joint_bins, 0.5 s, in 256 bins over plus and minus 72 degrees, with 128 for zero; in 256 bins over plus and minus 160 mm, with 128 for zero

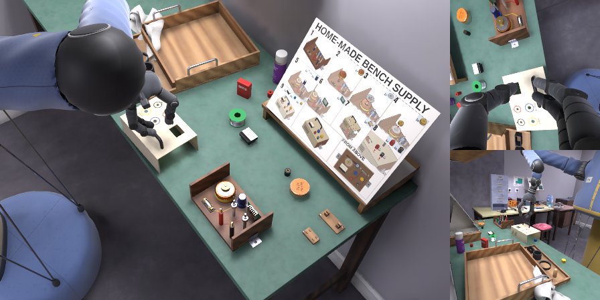R joints 112 31 -121 132 -70 -13 1, 613 -152 169, 25 -9 -96, -96 -13 -24, 30, tips 0 -27 177, 15 26 178, -15 25 178. Torso joints 739. Base. Camera 608 -993 1159, 13 58 -80, 98 -22 0

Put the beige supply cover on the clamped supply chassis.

127 112 126 123 128 143 107 50 128 128 128 128 128 128 128 128 128 129 128 128 128
